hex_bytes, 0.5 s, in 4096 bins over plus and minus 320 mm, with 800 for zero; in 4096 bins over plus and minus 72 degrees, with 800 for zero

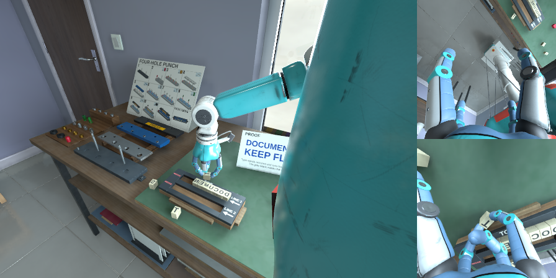R -5 419 462, 0 100 0, -24 0 -97, 73, tips 0 -104 101, 16 0 124, 0 -17 79, -17 0 124. L -202 -11 104, 0 100 0, 50 0 87, 126, tips 0 73 123, 73 0 123, 0 -73 123, -73 0 123. Base. Head -60 32. Camera 466, 0 53 85, 100 0 0

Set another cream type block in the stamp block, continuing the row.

7A788271C800804CCB6C3800800800800800800800800800800800800800800800800800800000800800800800800800800800800800800800800800800800800
